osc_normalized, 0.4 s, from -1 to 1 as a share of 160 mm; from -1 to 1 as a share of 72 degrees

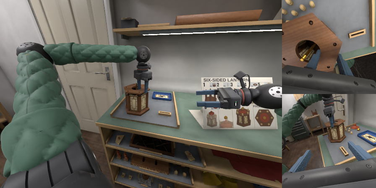R 583 148 217, -30 92 -26, 95 31 0, 110. L 526 456 183, 0 0 -100, 1 -100 0, 48. Base. Camera 125 68 420, 64 64 -43, 71 -71 0

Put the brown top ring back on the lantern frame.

[0.000, 0.000, 0.000, 0.000, 0.000, 0.000, -0.99, 0.000, 0.000, -0.095, 0.000, 0.000, 0.000, 0.31, 0.000, 0.000, 0.000]
